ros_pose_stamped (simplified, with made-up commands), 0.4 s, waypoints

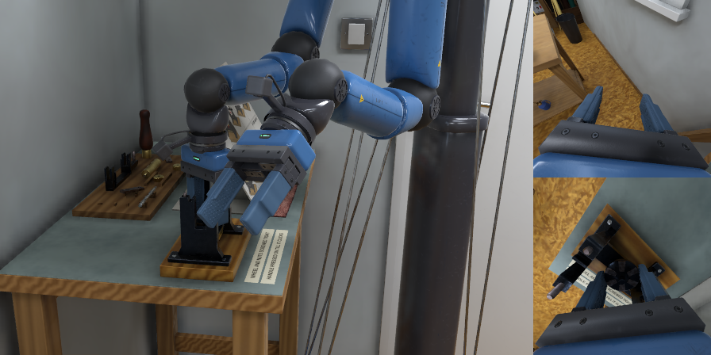R 417 158 86, 0 0 -100, 56 -83 0, 56. L 432 532 231, 61 55 -57, 55 -81 -18, 66. Base. Camera 532 1212 514, -19 -93 -32, -98 20 1
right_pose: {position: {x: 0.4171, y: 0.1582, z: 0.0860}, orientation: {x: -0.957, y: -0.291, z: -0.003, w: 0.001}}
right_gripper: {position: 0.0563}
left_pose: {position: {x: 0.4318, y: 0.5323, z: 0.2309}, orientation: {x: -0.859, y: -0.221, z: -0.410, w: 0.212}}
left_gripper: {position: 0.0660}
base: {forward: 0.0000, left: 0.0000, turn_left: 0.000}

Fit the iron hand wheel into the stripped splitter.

right_pose: {position: {x: 0.4160, y: 0.1579, z: 0.0768}, orientation: {x: -0.957, y: -0.291, z: -0.008, w: 0.001}}
right_gripper: {position: 0.0465}
left_pose: {position: {x: 0.4317, y: 0.5322, z: 0.2311}, orientation: {x: -0.859, y: -0.221, z: -0.410, w: 0.212}}
base: {forward: 0.0001, left: 0.0000, turn_left: 0.000}
